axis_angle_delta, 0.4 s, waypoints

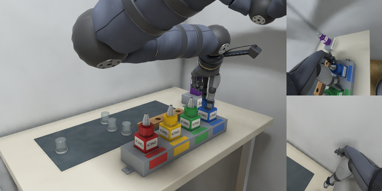R 681 -189 314, 0 0 -100, 100 0 0, 96, tips 15 -12 123, 21 106 124, 4 106 125, -13 107 122, -28 104 102. L 382 -129 102, 0 1 -100, -61 79 1, 44, tips 15 -17 124, 24 -76 125, 6 -76 125, -10 -40 64, -21 -39 59. Camera 21 504 374, 67 -66 -34, -70 -72 0

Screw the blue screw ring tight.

right position: 0.0 -0.1 0.0; rotation: 0.71 -0.58 -0.40 0.1
left position: 0.1 -0.3 0.0; rotation: 0.00 0.00 1.00 50.1; gripper: 4.4; thumb: 0.0 0.0 0.0; index: 0.0 0.0 0.0; middle: 0.0 0.0 0.0; ring: 0.0 0.0 0.1; little: 0.0 0.0 0.0
